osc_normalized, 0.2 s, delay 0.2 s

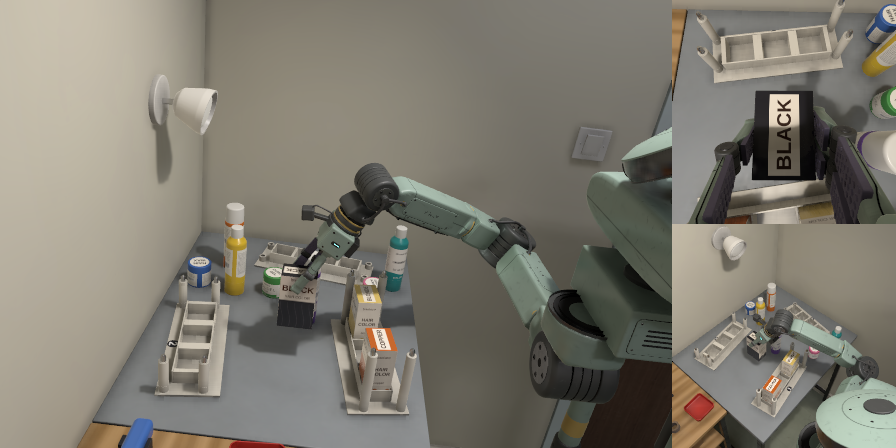R 691 -237 185, 50 0 -87, 0 -100 0, 49. Base. Camera 657 790 800, -2 -90 -43, -99 -3 11

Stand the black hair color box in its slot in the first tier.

[-0.006, -0.003, 0.181, 0.001, 0.001, -0.115, 0.21, 0.000, 0.000, 0.000]
